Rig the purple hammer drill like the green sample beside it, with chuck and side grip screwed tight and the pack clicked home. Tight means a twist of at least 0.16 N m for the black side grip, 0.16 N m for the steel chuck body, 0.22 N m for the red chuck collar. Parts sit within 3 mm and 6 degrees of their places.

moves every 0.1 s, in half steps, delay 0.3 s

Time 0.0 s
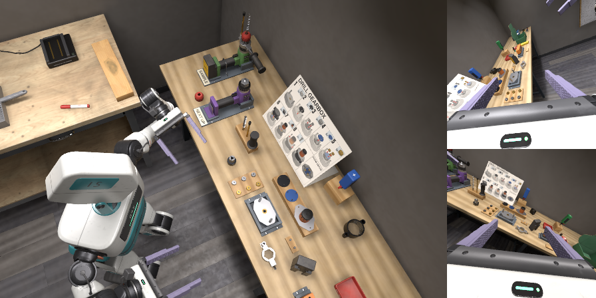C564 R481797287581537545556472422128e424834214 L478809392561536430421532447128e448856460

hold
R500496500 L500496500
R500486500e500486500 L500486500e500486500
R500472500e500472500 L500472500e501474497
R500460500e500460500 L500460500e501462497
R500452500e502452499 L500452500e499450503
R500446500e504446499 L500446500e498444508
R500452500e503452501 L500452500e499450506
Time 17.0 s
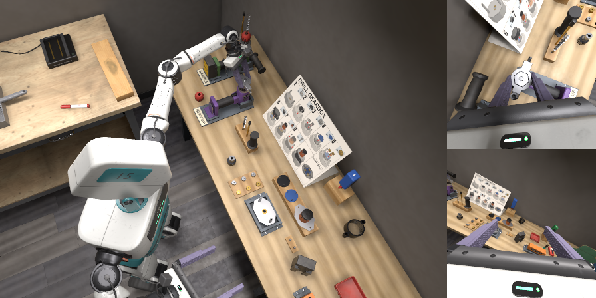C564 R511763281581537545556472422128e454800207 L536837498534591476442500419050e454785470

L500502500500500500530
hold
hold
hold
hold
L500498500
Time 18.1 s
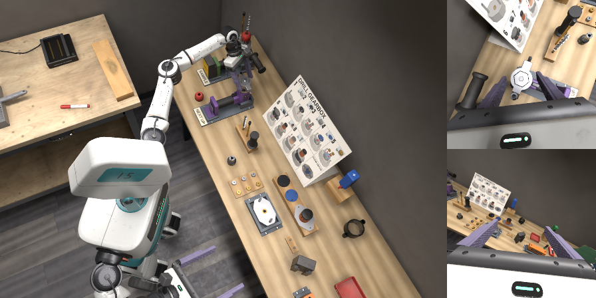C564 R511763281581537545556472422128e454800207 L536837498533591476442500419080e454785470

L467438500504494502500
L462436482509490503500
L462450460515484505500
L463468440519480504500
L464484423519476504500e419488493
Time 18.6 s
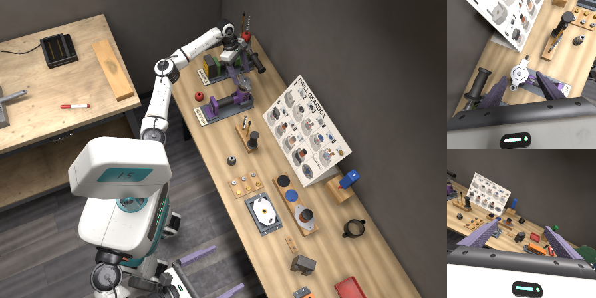C564 R511763281581537545556472422128e454800207 L531826499533592479445501417071e451784470

L464494411518472505500e434490490
L469506405515470505500e456486491
L476520401509470506500e480488494
L484532398504470507500e502490499
L488542401500470507500e521496503
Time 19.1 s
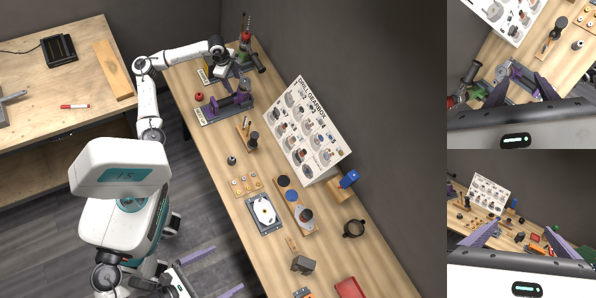C564 R511763281581537545556472422128e454800207 L521819480531595504465516408068e430779469

L493550402494472509500
L497556404492472510500
L501562406490472511500
L505566409488472510500
L507568412488472510500
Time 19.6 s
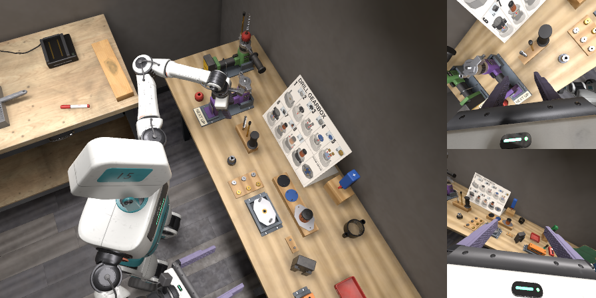C564 R511763281581537545556472422128e454800207 L517831451521597514493516402068e434777470

L509570415488474510500
L510572417486474512500
L511572419484474513500
L512566430488478510500
L511554443489482509500
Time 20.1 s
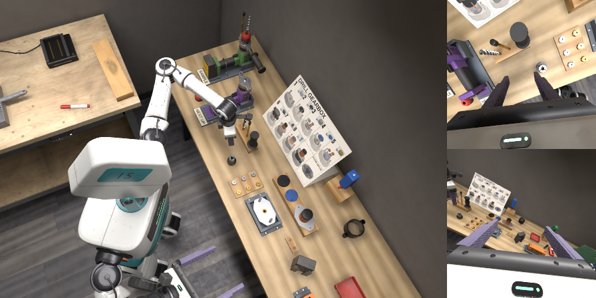C564 R511763281581537545556472422128e454800207 L519848429509599509515507401068e451782470

L506534465492488505500
L503512486
L501500497
hold
hold
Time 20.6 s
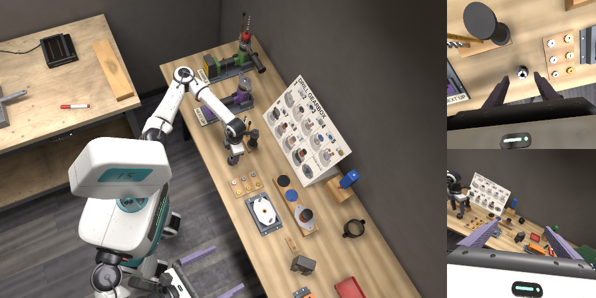C564 R511763281581537545556472422128e454800207 L521862414500600500531500405068e467791467

hold
L502518499
L502538499501500502500
L503544501
L502542499
L500538500
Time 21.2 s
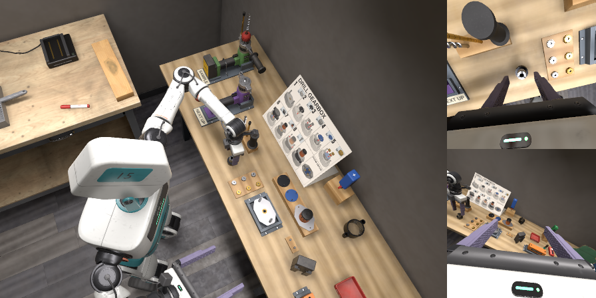C564 R511763281581537545556472422128e454800207 L521864414500600500531500405068e468791467

L500534500
L500520500
hold
hold
L500498500502500499460
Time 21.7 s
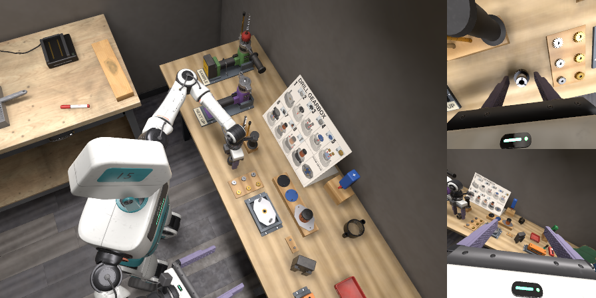C564 R511763281581537545556472422128e454800207 L521875414499600500531500405068e470794466

L500498500502500499460
L502500499500500500460
hold
L500500500500500500461
hold
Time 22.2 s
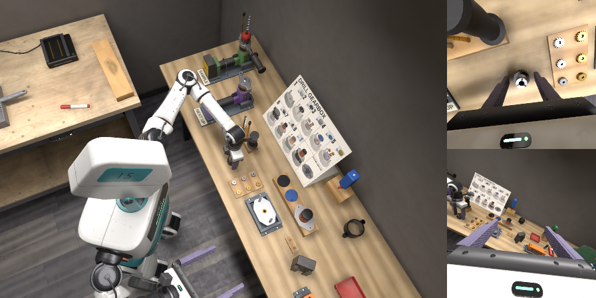C564 R511763281581537545556472422128e454800207 L521875414500600501531501405068e470794466

hold
hold
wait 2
L498466501
L499434506499498498500
L499416520502492496500
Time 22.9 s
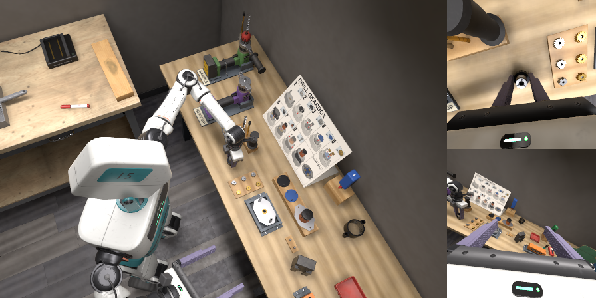C564 R511763281581537545556472422128e454800207 L521875414500600501531501405041e470794466

L496414538506486494500
L494422561510478489500
L491436578512472485500
L489448586511470483500e422468512
L492456591510468482500e421472506
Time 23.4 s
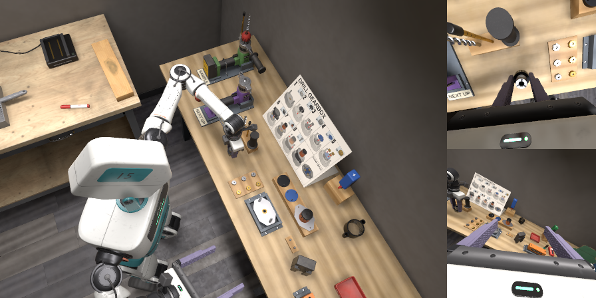C564 R511763281581537545556472422128e454800207 L521857420504600503538502408041e464788468

L495460594508466483500
L497460598506466487500
L504456598501464487500
L511456598498464489500
L516456597496464493500
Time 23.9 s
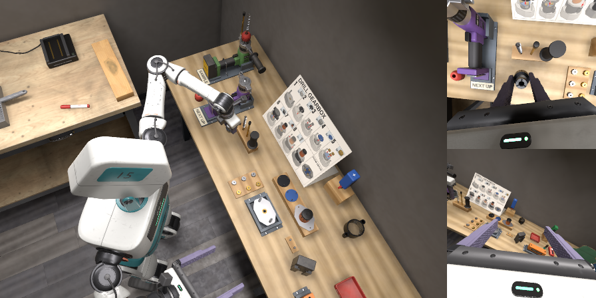C564 R511763281581537545556472422128e454800207 L519843447517597516567500426041e440778470

L519456595492464495500
L523458590488464500500
L530458586488464503500e551520505
L534460581486466507500
L535464572487470509500
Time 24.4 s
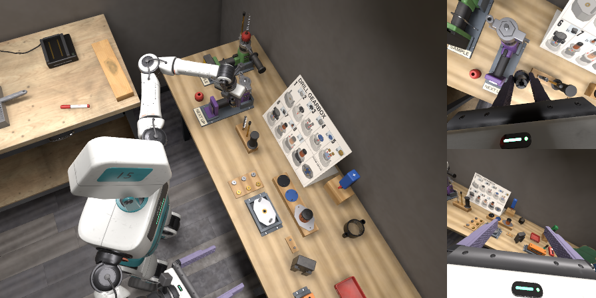C564 R511763281581537545556472422128e454800207 L522832471517597516586493450041e436776470

L528476554489476509500
L518486536495484508500
L516490528497488507500
L515492526496488505500
L515494526494488506500
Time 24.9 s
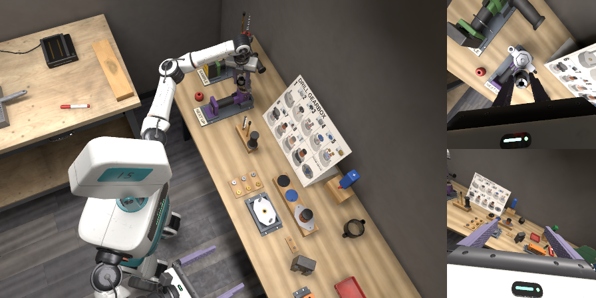C564 R511763281581537545556472422128e454800207 L530823490507600506597495476041e456783470

Re502500499 L516504528496488505500e551500483
L516516528496488505500e544492483
L509512521498492504500
L504506507
hold
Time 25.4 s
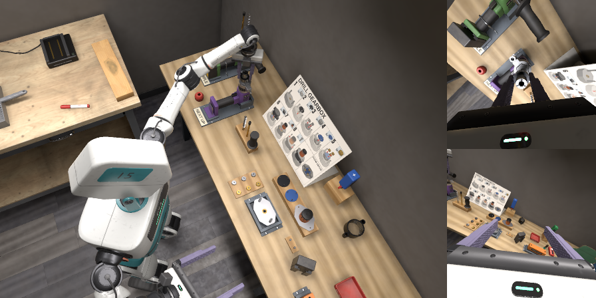C564 R511763281581537545556472422128e454800207 L534823497501600501599499488041e471787466

hold
hold
L502504499
L503508498
L502508499
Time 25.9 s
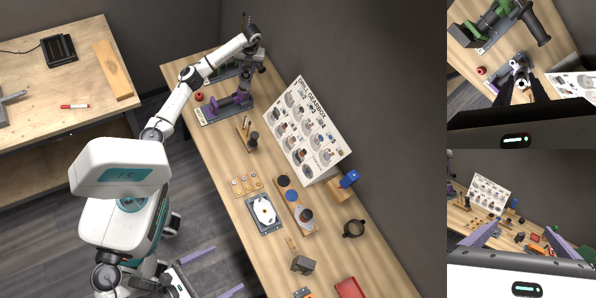C564 R511763281581537545556472422128e454800207 L535825499500600500600500490041e475786464

L500510500
L499510498
L499510498
L500510500
L500510500
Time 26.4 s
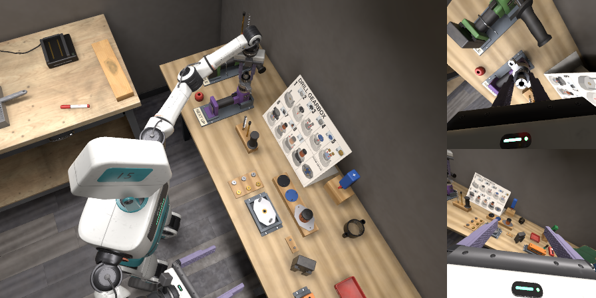C564 R511763281581537545556472422128e454800207 L535827499500600500600500490041e474787464

hold
hold
L500500500
hold
hold
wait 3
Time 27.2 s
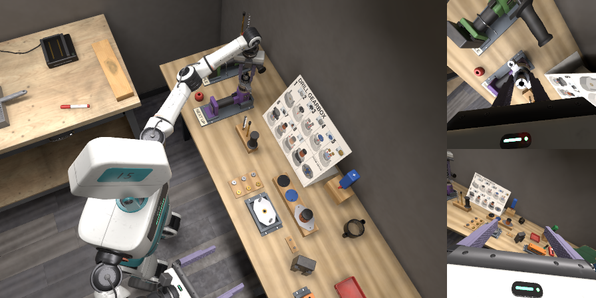C564 R511763281581537545556472422128e454800207 L535829499500600500599500490041e474787465

L500500500499542498500
L500500500499586498500
L500500500500602500500
L502500499500602500500
L501500497500602500500
L499500498500602500500
L499500498500604500500
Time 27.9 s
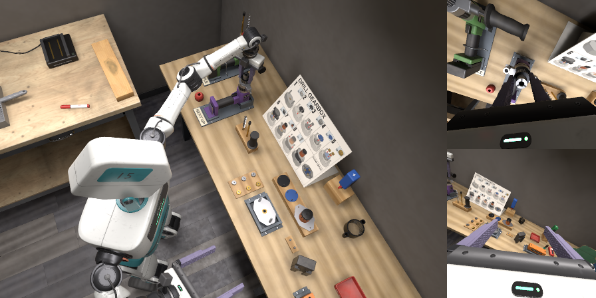C564 R511763281581537545556472422128e454800207 L535829499500600500576500435041e474787465

L499500498498604501500
L499500498498602501500
L499500498500602500500
L499500498500604500500
L499500498498604501500
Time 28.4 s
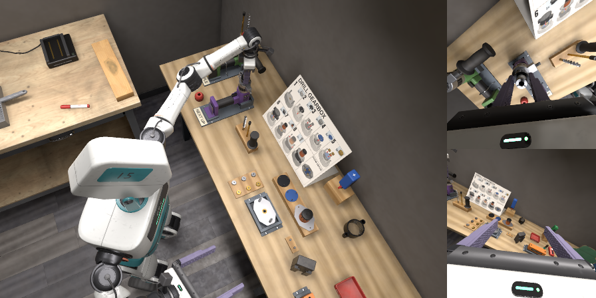C564 R511763281581537545556472422128e454800207 L535829499500600500490500401041e473787465

L499500498498602501500
L499500498500602500500
L499500498500602500500
L499500498498604501500
L499500498500604500500
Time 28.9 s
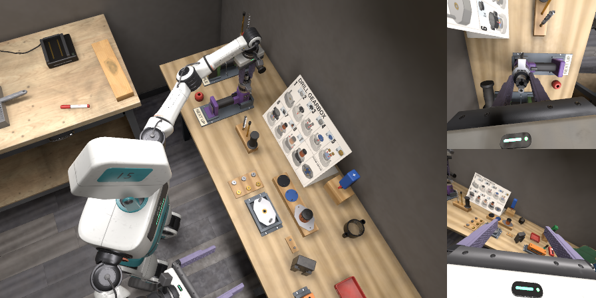C564 R511763281581537545556472422128e454800207 L535829499500600500412500452041e473787465

L499500498500602500500
L499500498501602502500
L499500498501596502513
L499500498500560500500
L499500498499522503500
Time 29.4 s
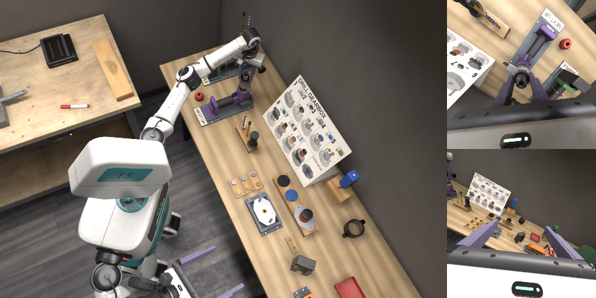C564 R511763281581537545556472422128e454800207 L535829499500600500411500545041e473787465

hold
hold
hold
L498502501500492500500
L500500500502454499500
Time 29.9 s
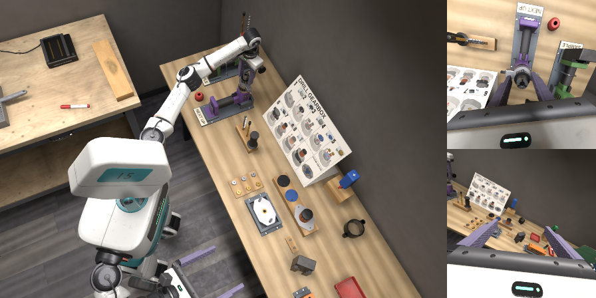C564 R511763281581537545556472422128e454800207 L535829498499600500433499575054e473787465

L501500502502414499500
L500500500499396498500
L500500500499392498500
L500500500500392500500
L500500500500392500500
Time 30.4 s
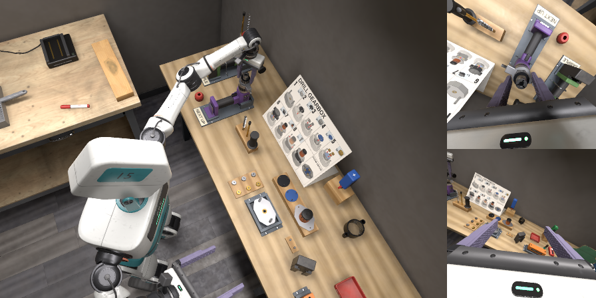C564 R511763281581537545556472422128e454800207 L535829498500600500405500530054e473787465

L500500500500392500500
L500500500500392500500
L500500500500392500500e500496500
L500500500500392500500
L500500500500392500500
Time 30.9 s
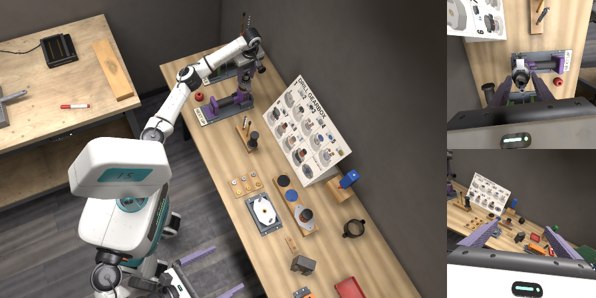C564 R511763281581537545556472422128e454800207 L535829498499600500418500442054e473787465

L500500500500392500500
L500500500500392500500
L500500500502392499500
L500500500502392499500
L500500500500392500500
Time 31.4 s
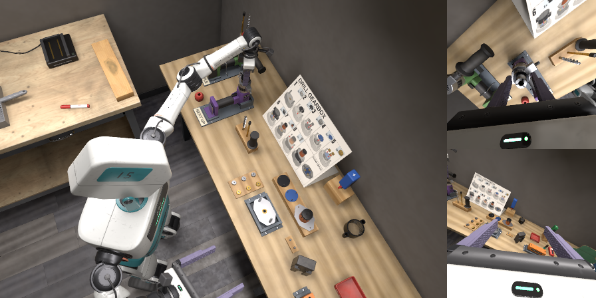C564 R511763281581537545556472422128e453800207 L535829498499600500506500400054e474787465

L500500500500392500500
L500500500500392500500
L501500502500392500500
L500500500500392500500
L500500500500392500500
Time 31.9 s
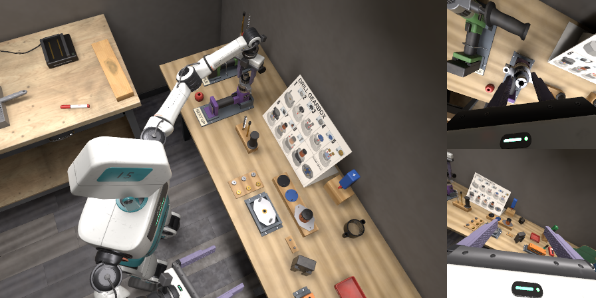C564 R511763281581537545556472422128e453800207 L535829498500600500588500453054e473787465

L500500500500394500500
L500500500500394500500
Re502500499 L500500500500392500500e497494502
L500500500500392500500
L500500500500392500500
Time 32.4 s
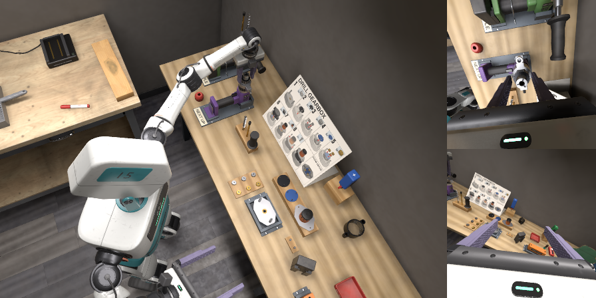C564 R511763281581537545556472422128e453800207 L535829498500600500587500550054e473788465

L500500500500392500500
L500500500500400500500
L500500500500436500500
hold
hold
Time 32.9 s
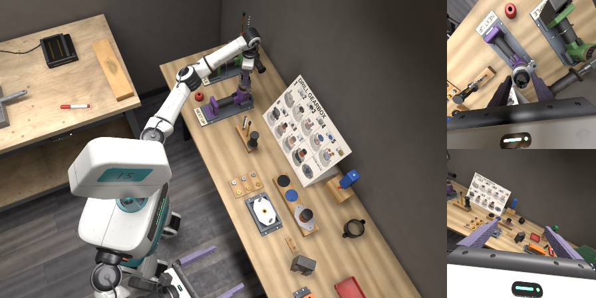C564 R511763281581537545556472422128e454799207 L535829499500600501503499600054e473787465

L500500500500500500472
hold
hold
hold
hold
hold
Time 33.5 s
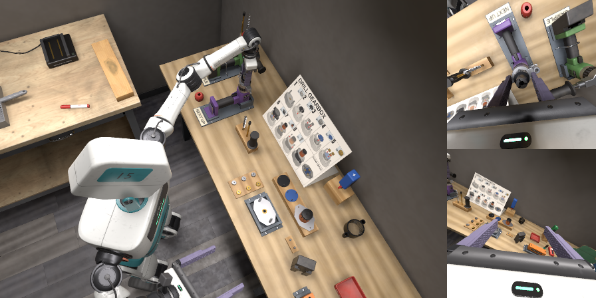C564 R511763281581537545556472422128e454800207 L535829499500600501484499599046e473787465

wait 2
L499500498500546500500
L499500498500592500500
L499500498500608500500
L500500500500608500500
L500500500500610500500
L500500500500610500500
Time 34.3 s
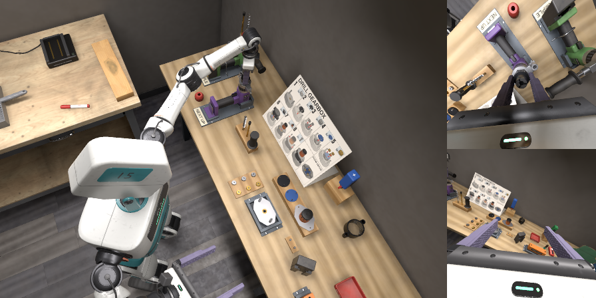C564 R511763281581537545556472422128e454799207 L535829499500600501517499598041e473787465

L499500498501608502500
L499500498501608502500
L500500500500608500500
L500500500500608500500
L500500500500608500500
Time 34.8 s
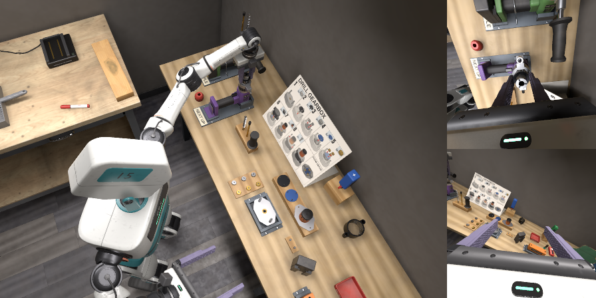C564 R511763281581537545556472422128e454800207 L535829499500600500593500536041e473787465

L499500498500608500500
L499500498500610500500
L499500498500610500500
L500500500501608502500
L500500500501608502500
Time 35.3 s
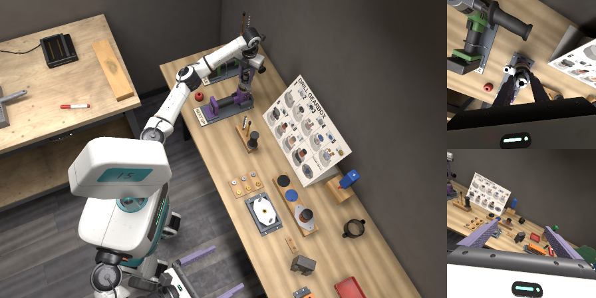C564 R511763281581537545556472422128e454799207 L535829499501600500580500440041e473787465

L500500500500608500500
L499500498500608500500
L499500498500608500500
L499500498500610500500
L499500498500610500500
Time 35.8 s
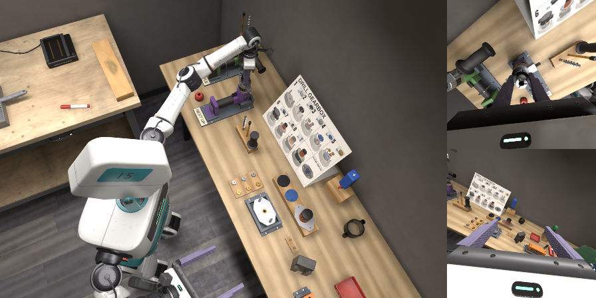C564 R511763281581537545556472422128e454800207 L535829499500600500490500400041e473787465

L499500498500608500500
L499500498500608500500
L499500498500608500500
L499500498500608500500
L499500498500608500500
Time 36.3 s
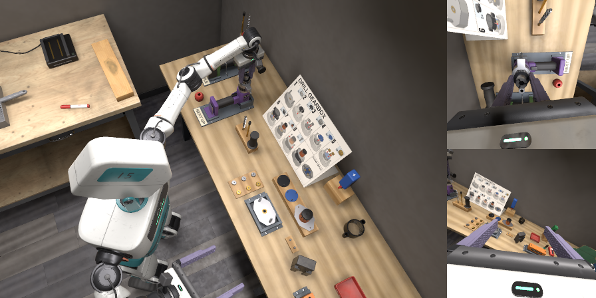C564 R511763281581537545556472422128e454800207 L535829499500600500410500456041e473787465

L499500498500610500500
L499500498500602500513
L499500498500564500500
hold
hold
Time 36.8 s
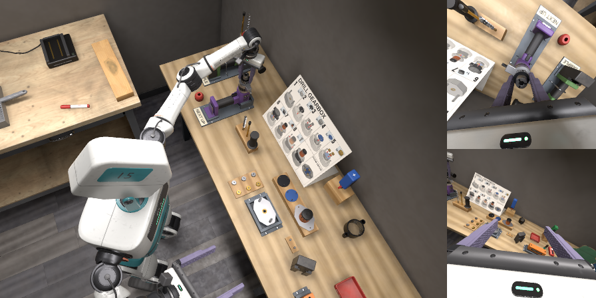C564 R511763281581537545556472422128e454800207 L535829499500600500416500554041e473787465

hold
hold
L501500502500492500500
L501500502500454500500
L500500500500414500500e498496501
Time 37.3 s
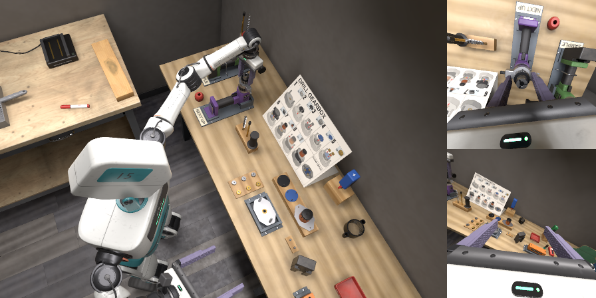C564 R511763281581537545556472422128e454800207 L535829498500600500434500575054e473787465

L499500498500396500500
L500500500500394500500
L500500500500392500500
L500500500500392500500
L500500500500392500500
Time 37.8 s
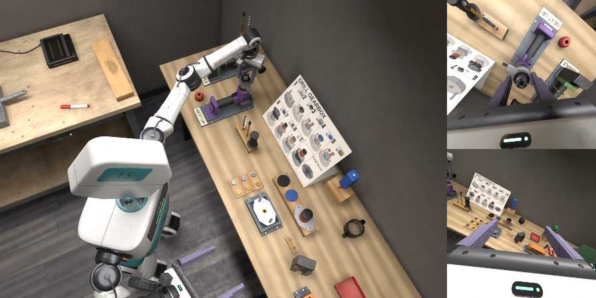C564 R511763281581537545556472422128e453799207 L535829498499600500405499531054e473787465

L500500500500392500500
L500500500500392500500
L500500500500392500500
L500500500502392499500
L500500500502392499500
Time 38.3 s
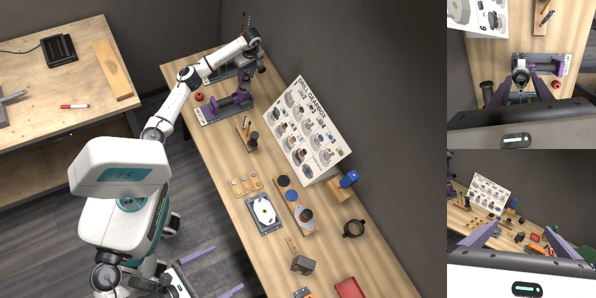C564 R511763281581537545556472422128e453799207 L535829499499600500430499428054e474787465

L500500500500392500500
L500500500500392500500
L500500500500392500500
L500500500500392500500
L500500500500392500500
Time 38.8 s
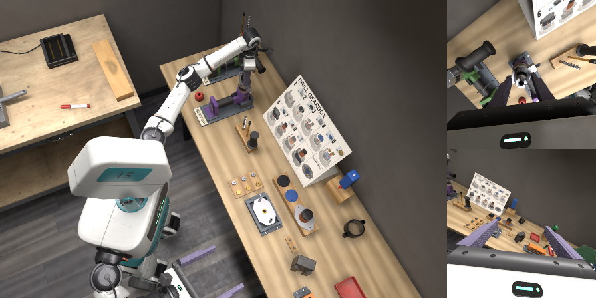C564 R511763281581537545556472422128e453799207 L535829498500600500525500403054e473787465

L500500500500392500500
Re502500499 L500500500500392500500e494494502
L500500500500392500500
L500500500500392500500
L500500500500392500500
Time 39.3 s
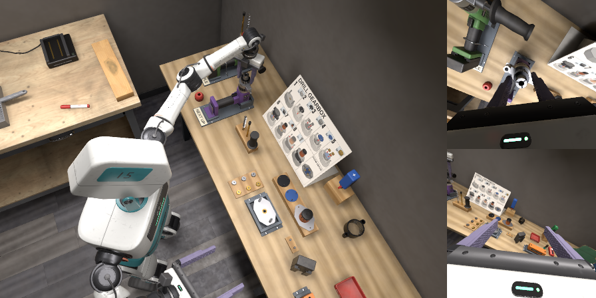C564 R511763281581537545556472422128e453799207 L535829498500600500592500461054e473788465

L500500500500392500500
L500500500500392500500
L500500500500394500500
L500500500500394500500
L500500500500392500500
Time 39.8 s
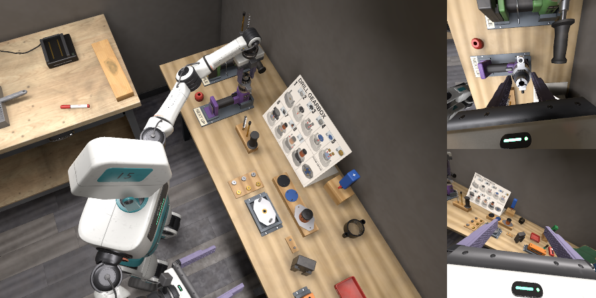C564 R511763281581537545556472422128e453799207 L535829498500600500582500558054e473787465

L500500500500398500500
L500500500500438500500
L500500500500478500500
hold
L500500500500500500472
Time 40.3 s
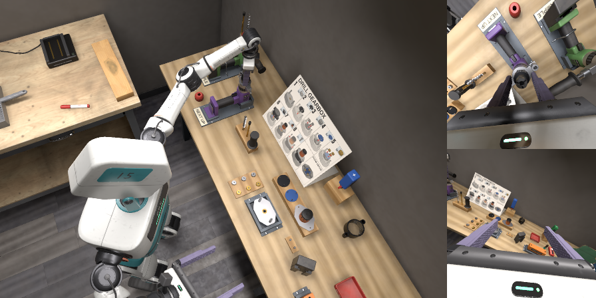C564 R511763281581537545556472422128e453799207 L535829499500600501490499600054e473788465

hold
hold
hold
hold
hold
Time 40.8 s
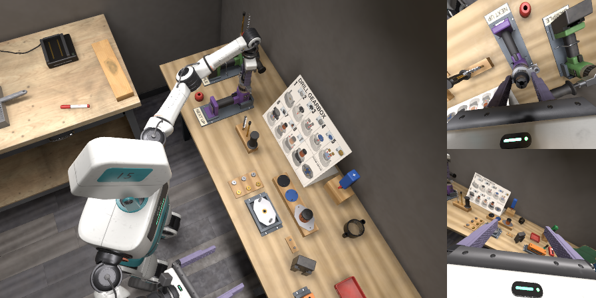C564 R511763281581537545556472422128e453799207 L535829499500600501486499599053e473788465

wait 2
L500500500500546500500
L500500500500592500500
L500500500500606500500
L500500500500606500500
L500500500500608500500
